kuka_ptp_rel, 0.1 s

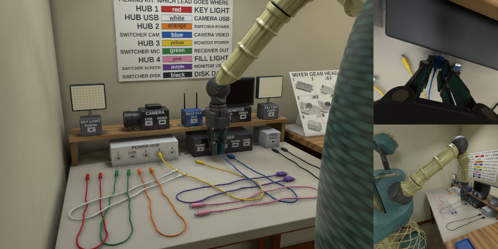R joints 132 24 10 100 -39 -39 44, 761 -330 46, 0 0 -100, -39 -92 0, 19. Torso joints 596. Base. Camera 21 451 431, 73 -63 -26, -65 -76 -1

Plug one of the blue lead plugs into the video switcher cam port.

PTP_REL {A1 -0.43, A2 0.34, A3 0.39, A4 -0.73, A5 -0.28, A6 -0.51, A7 -0.10}
GRIP(9.7)
